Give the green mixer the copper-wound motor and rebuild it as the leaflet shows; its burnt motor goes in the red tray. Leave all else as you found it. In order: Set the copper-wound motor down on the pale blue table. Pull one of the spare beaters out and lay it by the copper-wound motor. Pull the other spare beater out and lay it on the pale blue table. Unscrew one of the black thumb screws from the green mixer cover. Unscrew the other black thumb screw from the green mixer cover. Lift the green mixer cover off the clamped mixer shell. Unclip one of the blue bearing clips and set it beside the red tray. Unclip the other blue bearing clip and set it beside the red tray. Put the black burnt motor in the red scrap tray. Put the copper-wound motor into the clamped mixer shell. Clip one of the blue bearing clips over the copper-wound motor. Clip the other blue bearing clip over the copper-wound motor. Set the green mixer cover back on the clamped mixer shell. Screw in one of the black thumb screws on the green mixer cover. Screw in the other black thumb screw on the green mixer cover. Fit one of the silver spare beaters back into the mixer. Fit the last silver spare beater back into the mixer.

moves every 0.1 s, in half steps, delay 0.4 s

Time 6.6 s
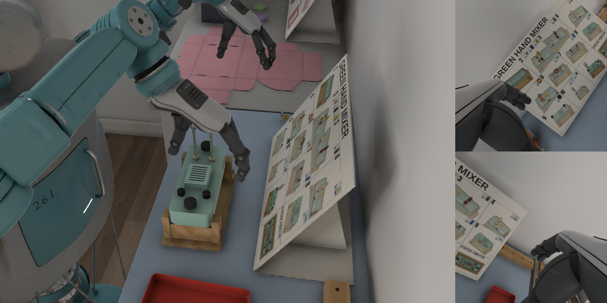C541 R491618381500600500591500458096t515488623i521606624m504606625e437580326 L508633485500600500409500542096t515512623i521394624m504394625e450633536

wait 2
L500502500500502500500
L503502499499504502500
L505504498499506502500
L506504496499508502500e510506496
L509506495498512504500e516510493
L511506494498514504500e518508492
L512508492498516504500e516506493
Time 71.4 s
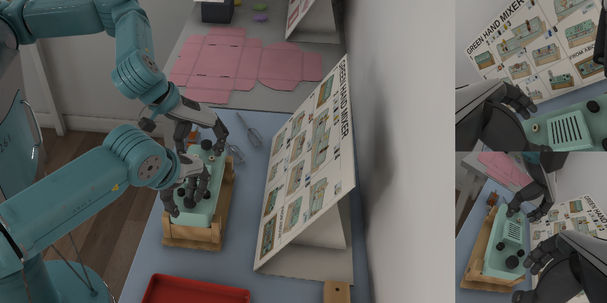C541 R479654392500600500564501577036t515521624i524573625m506572625e413610324 L484658431500600501403500477054t515488624i524419626m506419626e439608495

R499494482500542500500e496486500 L499538491500514500500
R499496487500530500500e497490501 L499536497
R499498493500516500500 L500524500
hold
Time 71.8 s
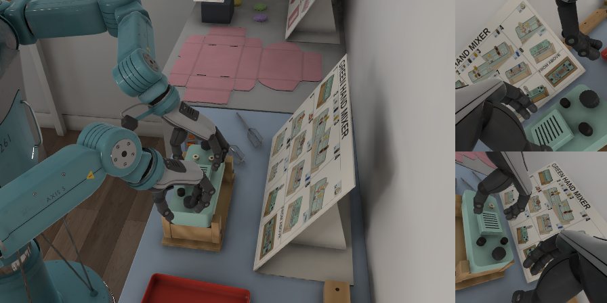C541 R479652387500600500589500545036t515521624i524573625m506572625e409608321 L483660425500600500401500511054t515488624i524419626m506419626e440610499

R500500500
hold
hold
Rt500496501i499505501m500496498
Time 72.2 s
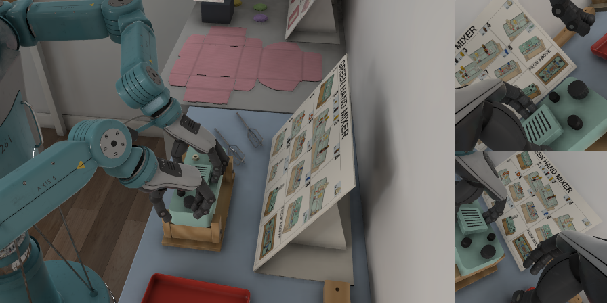C541 R478652384500600500596500528036t515521624i524573625m506572625e408606321 L483666424500600500401500515054t515488624i524419626m506419626e440614499

Rt500486502i497516502m499483487
Rt500475500i495526500m499472468
Rt500473498i494526497m500479459
Rt500480497i494516496m501491467
Rm501498485
Rm500499494
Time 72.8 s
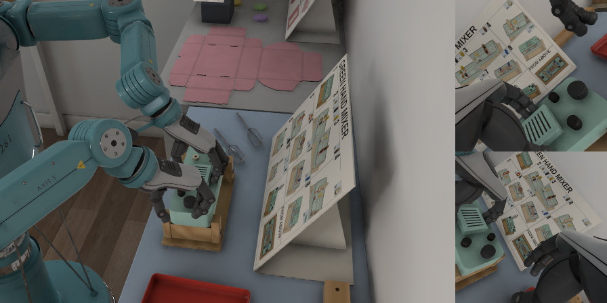C541 R478652384500600500596500528041t515516625i523580627m506565620e408606321 L483666424500600500401500515054t515488624i524419626m506419626e440614499

Rm500500497
hold
hold
hold
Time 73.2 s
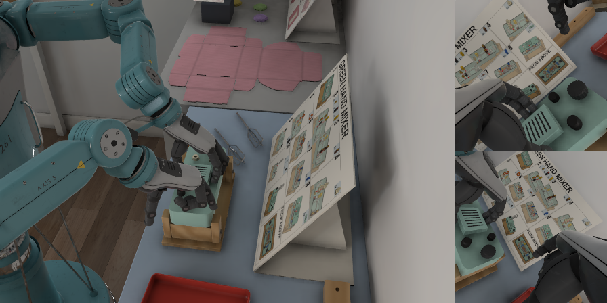C541 R478652384500600500596500528070t515489623i516605624m506544577e408606321 L483666424500600500401500515054t515488624i524419626m506419626e440614499

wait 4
Rt500508501i500490502 Lt500495500i500503500m500504500
Rt500514501i500484501 Lt500494500i500505500m500505500
Rt500514500i500483495 Lt500494500i500505500m500505500
Rt500512494i500486487 Lt500501500i500506500m500505500
Rt500512487i501488484 Lt500499500i500501500m500501500
Rt500511484i501490489 Lt501483498i499507499m500507498
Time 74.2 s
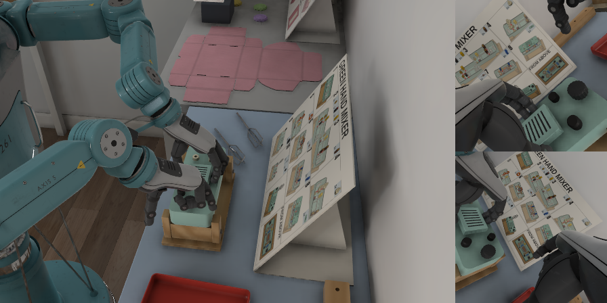C541 R478652384500600500596500528064t515493624i515599625m506544575e408606321 L483666424500600500401500515050t515485624i524420626m506421626e440614499

Rt501509488i501490495 Lt503468492i498513497m500513496
Rt501511494i500497499 Lt504461487i498519495m500518494
Rt500506499
Rt500504499i501493498m500500498 Lt503462487i498521495m499520493
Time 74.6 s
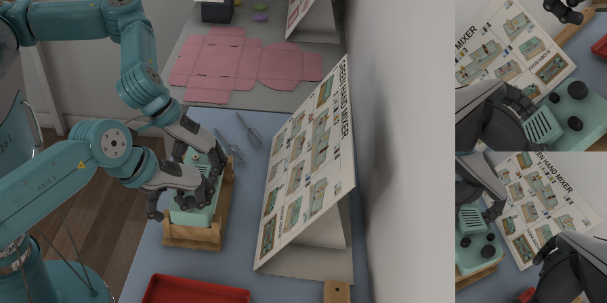C541 R478652384500600500596500528035t515511615i516578610m506544575e408606321 L483666424500600500401500515045t515485624i524424626m506424626e440614499

Rt500499500i500497500m500500499
Rt501501500
Rt500500499i500499500m500500501
Rt500508497i501492497m500500498
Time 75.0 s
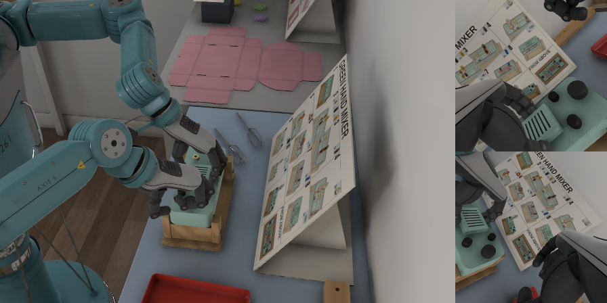C541 R478652384500600500596500528022t516522607i517573607m506544574e408606321 L483666424500600500401500515041t516481624i524424625m507424625e440614499

Rt500502500i500501500m500500501
Rm500500501
hold
hold
Rt500499500
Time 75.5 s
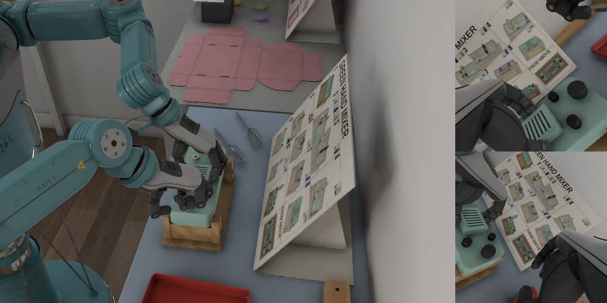C541 R478652384500600500596500528016t516524605i517566606m506544573e408606321 L483666424500600500401500515041t515481624i524424625m506424625e440614499

L500498500
L500494500
L500492500
L500492500
L500492500
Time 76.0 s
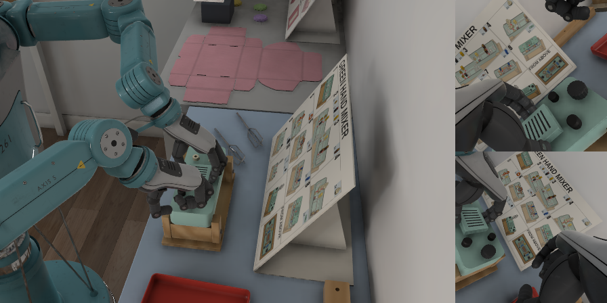C541 R478652384500600500596500528018t517524606i517570607m506543574e408606321 L483666424500600500401500515041t515481624i524424625m506424625e440614499

hold
L500496500
L500496500
L500494500
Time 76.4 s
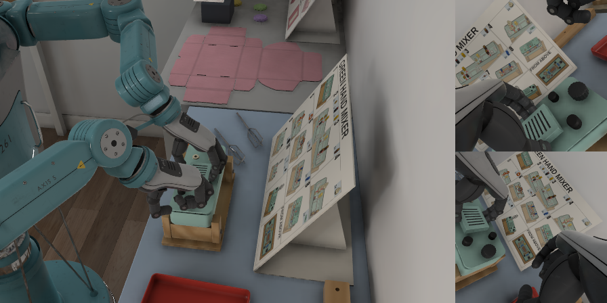C541 R478652384500600500596500528018t517524606i517570607m506543574e408606321 L483664424500600500401500515041t515481624i524424625m506424625e440614499

L500492500
L500490500
L500488500
L500488500
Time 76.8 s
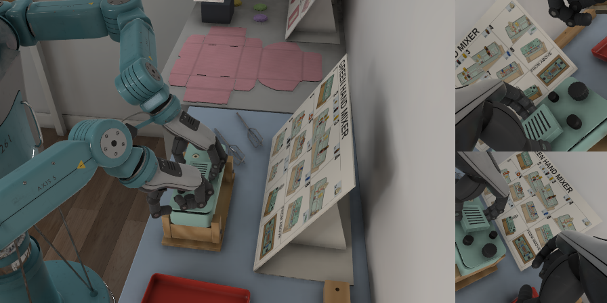C541 R478652384500600500596500528018t517524606i517570607m506543574e408606321 L483663424500600500401500515041t515481624i524424625m506424625e440614499

L500490500
L500490500
L500490500
L500492500
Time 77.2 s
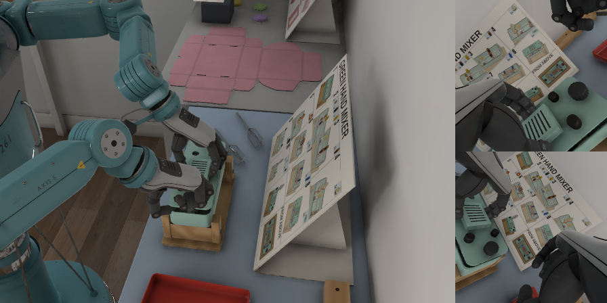C541 R478652384500600500596500528018t517524606i517570607m506543574e408606321 L483661424500600500401500515041t515481624i524424625m506424625e440613499

hold
hold
hold
R501502513500508500500 L502490516496500498500
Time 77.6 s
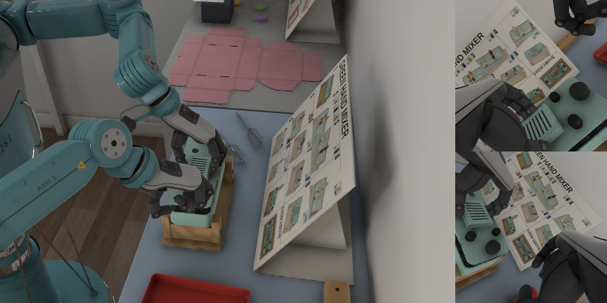C541 R478652384500600500596500528018t517524606i517570607m506543574e408606321 L483659424500600500401500515041t515481624i524425625m506425625e440612499

R501504529500514500500 L503480536495500496500e499488545
R502506538500516500500 L508484566e496488568
R502506538500518500500 L514494588498500499500e493498586
R504506538500520500500 L516500599e488504592
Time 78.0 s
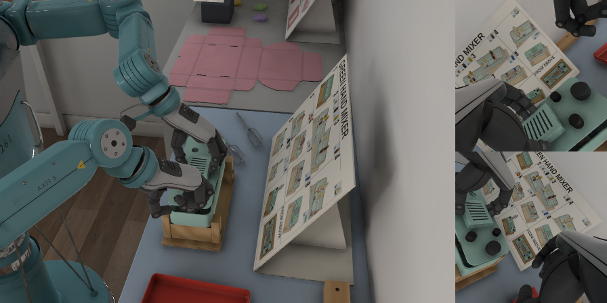C541 R478652384500600500596500528018t517524606i517570607m506543574e408606321 L483659424500600500401500515041t515481624i524425625m506425625e440611499

R506506539500520500500 L516502604e482504592
R504506538500518500500 L516500606e477506590
R502506538500518500500 L514500605e472506586
R504508538500518500500 L514500603e467504582
